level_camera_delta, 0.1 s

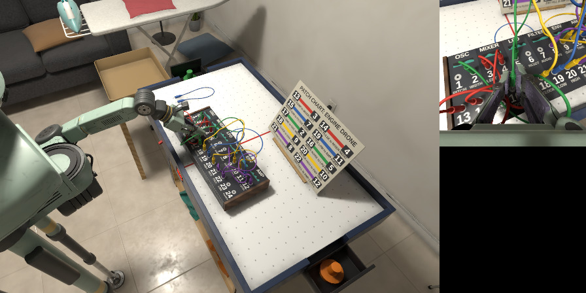R -80 812 727, 70 71 10, 15 0 -99, 11. Base. Camera 1660, 0 78 63, 100 0 0

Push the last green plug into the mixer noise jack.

R494504499498500515497 B500500500
